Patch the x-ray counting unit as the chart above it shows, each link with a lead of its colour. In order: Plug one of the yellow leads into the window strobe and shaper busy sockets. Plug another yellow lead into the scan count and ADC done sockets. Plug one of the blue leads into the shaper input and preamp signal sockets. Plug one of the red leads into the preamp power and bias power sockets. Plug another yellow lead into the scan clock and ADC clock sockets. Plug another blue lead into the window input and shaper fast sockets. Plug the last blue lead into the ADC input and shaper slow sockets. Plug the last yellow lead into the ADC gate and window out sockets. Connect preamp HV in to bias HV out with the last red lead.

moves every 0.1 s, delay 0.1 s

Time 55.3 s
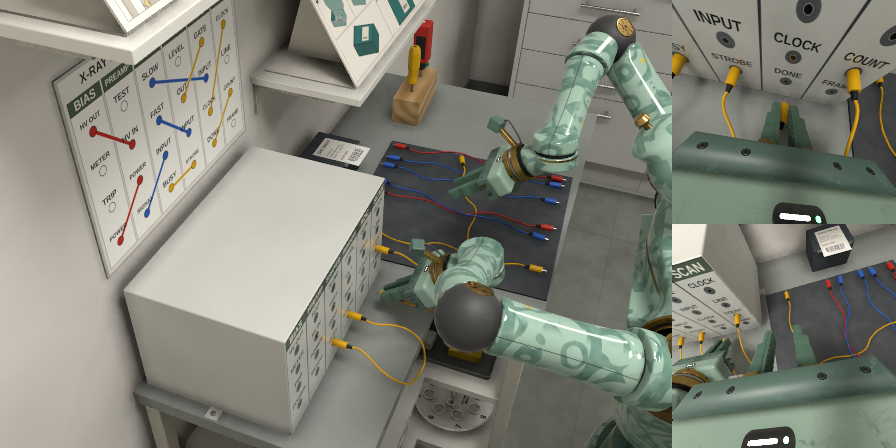C541 R557721532429564529538500593026e631662575 L524755495429565529537500593012e546686417

L496498500
L492498501
L489497501
L489497502
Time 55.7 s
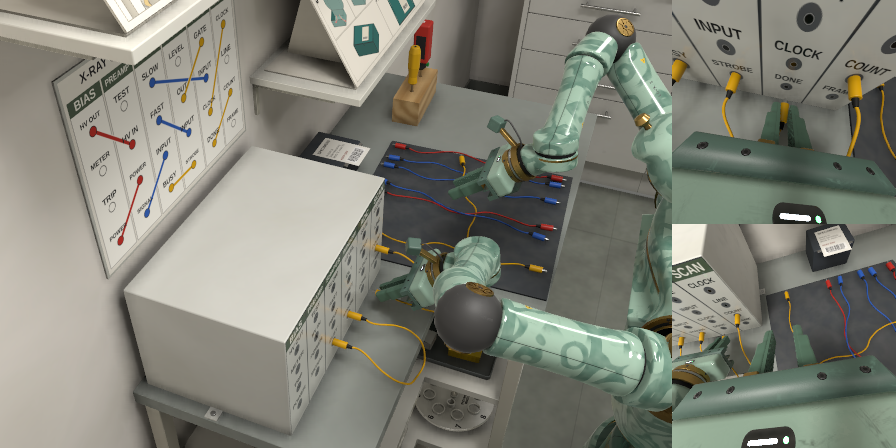C541 R557721532429564529538500593026e631662575 L521754495429564529537500593012e546687417

L490498503501500501500
L491499503
L492500503
L492500503500500500500
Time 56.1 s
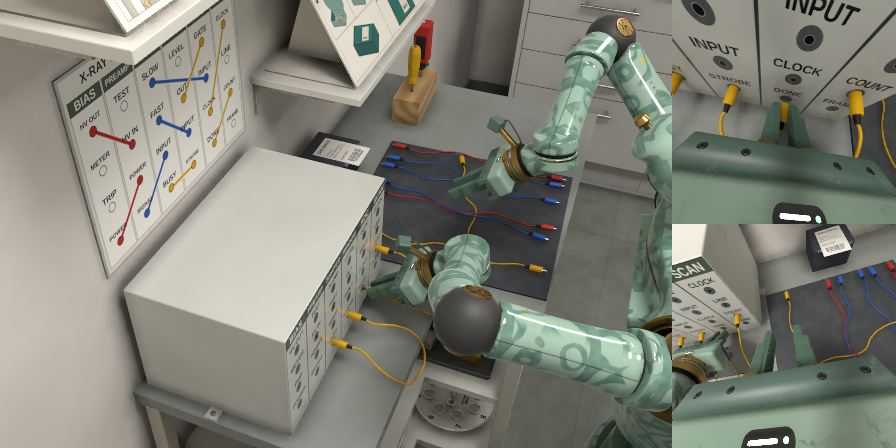C541 R557721532429564529538500593026e631662575 L517754496428563529538500593012e545687417

L491500503
L491500503
L491501503
hold
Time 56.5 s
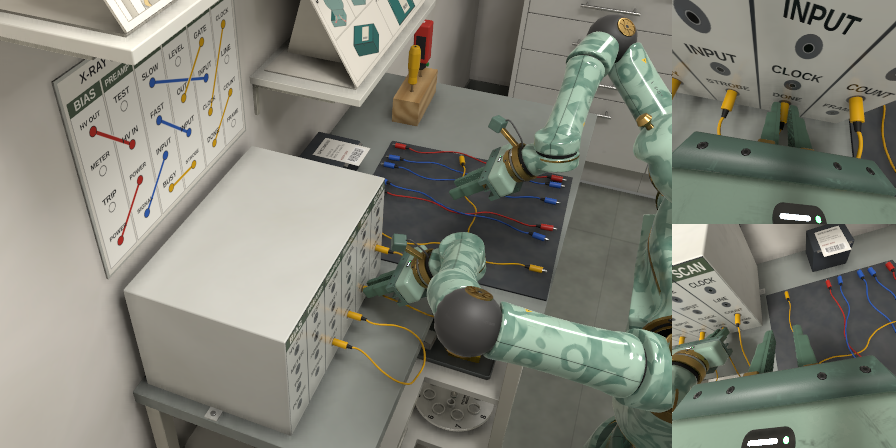C541 R558721532429564529538500593026e631662575 L515754497429564529538500593012e545688417

hold
hold
L499500500
L502499499
hold
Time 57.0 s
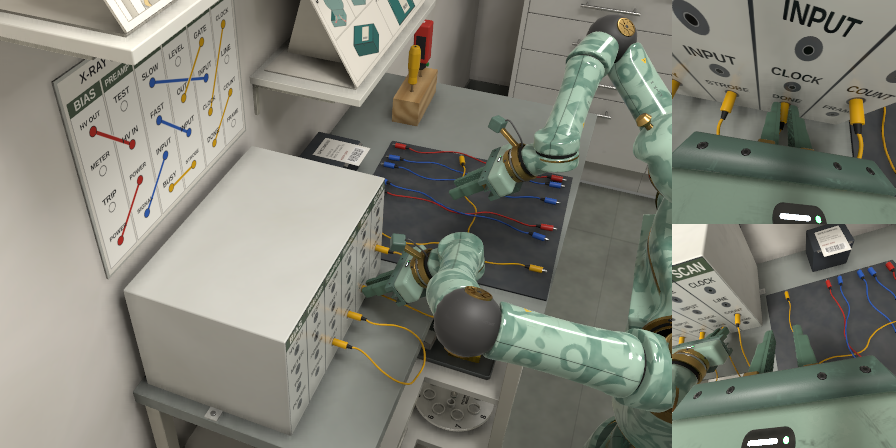C541 R557721532429564529538500593026e631662575 L515754497429564529538500593012e545688417

L502499499
hold
hold
L502499499500500500514
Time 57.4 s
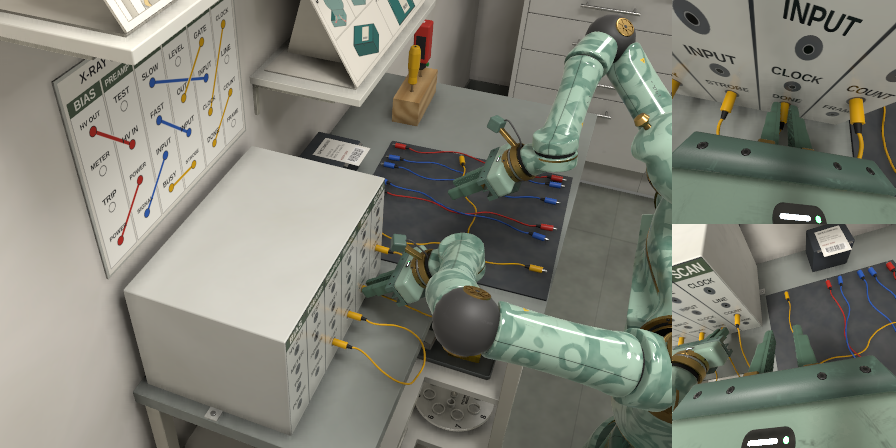C541 R557721533429564529538500593026e631662575 L515754497428563529538500593012e545688417

hold
hold
hold
hold
L504497498
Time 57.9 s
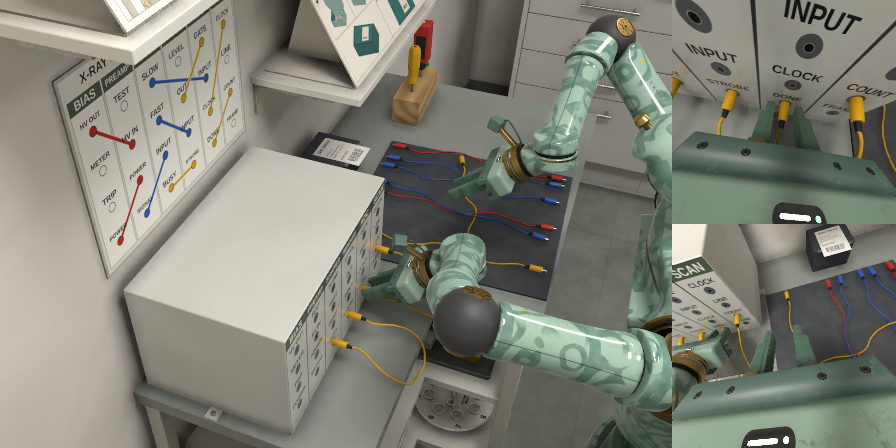C541 R557721532429564529538500593026e631662575 L516754497428563529538500593026e545688417

R501499500 L508493497
R501496501 L513487494
R502492502 L518481491
R504487504 L522473487
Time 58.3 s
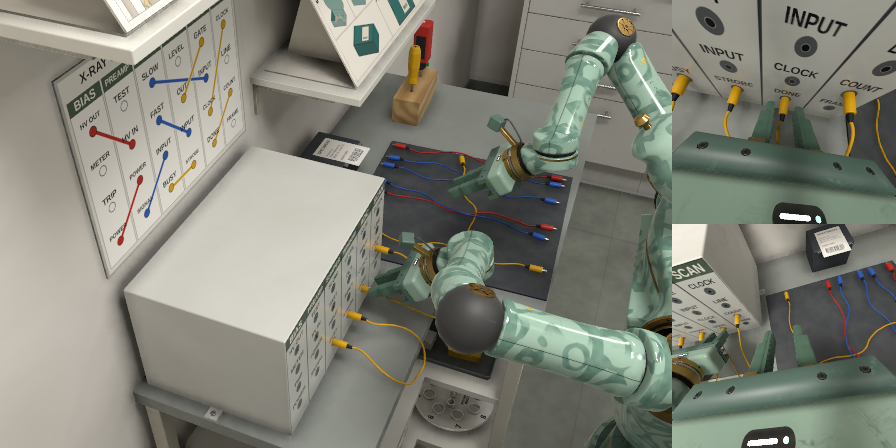C541 R557720533429564529538500593026e632662575 L521749494428563529538500593026e546683415

R506482507 L522467483
R507479508 L519460478
R506480507 L515455474499500499500
R504485505 L512451471
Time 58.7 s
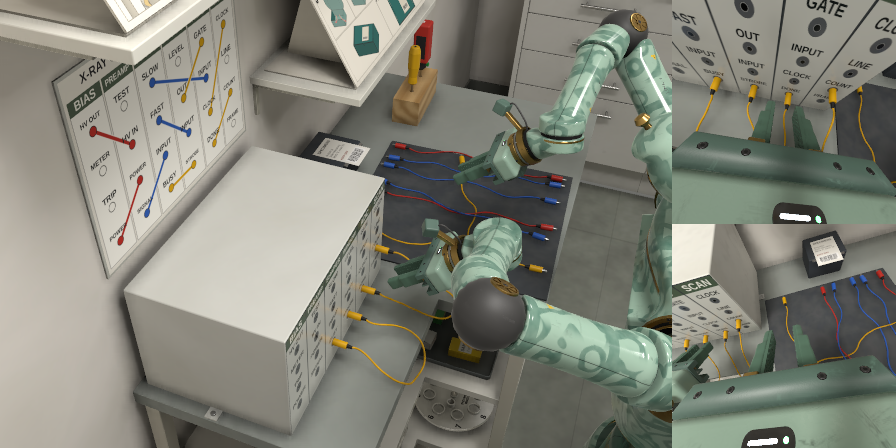C541 R560712536429564529538500593026e639661578 L529733486429563530538500592026e551673405

R503490504 L511450471e517480461
R502495502 L510454474
L509461477500499499500
L506471483
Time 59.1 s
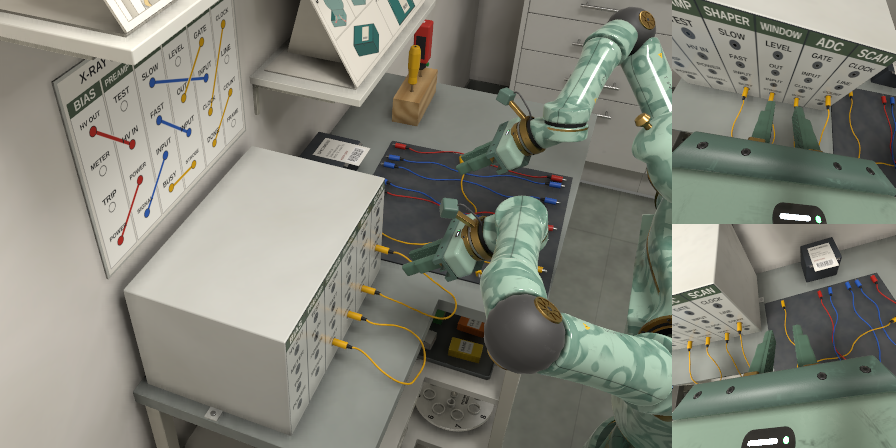C541 R560710537429564529538500593026e641660578 L533716476429564530538500592026e556667393

L504481489
L502491495
hold
hold
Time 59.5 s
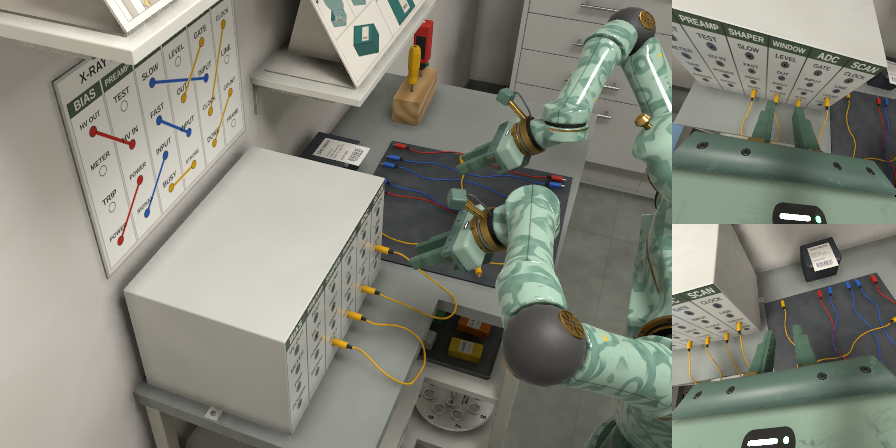C541 R560710537429564529538500592026e641660578 L534710472429564529538500593026e560664386

hold
B500496497
B502485487
B503470475
R502500504499500500500 B504457463
